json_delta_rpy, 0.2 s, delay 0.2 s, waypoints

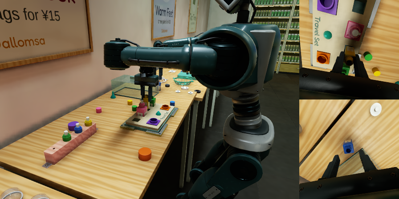R 530 -349 948, 0 0 -100, -90 43 0, 52. L 408 18 935, -1 1 -100, 99 11 -1, 25. Base. Camera -37 808 1283, 44 -82 -36, -88 -48 1

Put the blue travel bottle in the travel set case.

{"right": {"position": {"x": -1.0, "y": 0.0, "z": -6.0}, "rotation": {"roll": 0.2, "pitch": 0.0, "yaw": -0.2}}, "left": {"position": {"x": 0.2, "y": -0.7, "z": -0.9}, "rotation": {"roll": 0.2, "pitch": -0.1, "yaw": -0.6}, "grip": 0.18}, "base": {"forward": 0.4, "left": 0.4, "turn_left": 0.0}}
